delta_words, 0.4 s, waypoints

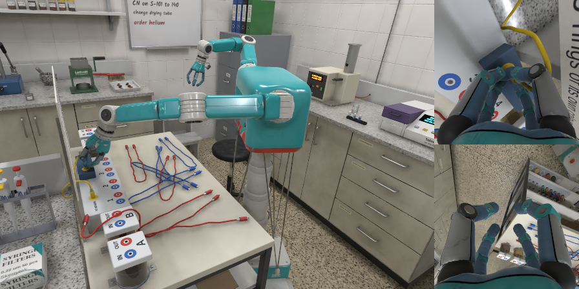R -122 404 1641, -29 96 -3, 9 0 -100, 34, tips 0 -24 124, 24 0 123, 0 24 123, -24 0 123. L -448 531 877, -48 86 -15, -55 -43 -72, 2, tips 0 8 120, 0 0 121, 0 -7 122, -18 0 123. Base. Camera 649, 2 44 90, 100 -4 0

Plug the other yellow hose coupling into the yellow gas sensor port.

R right 0 tipaway 0 open 1i500500500m500500500r500500500 L left 1 up 2 tipaway 0 open 37t500521504i523500502m500483501r492500501 B499500500
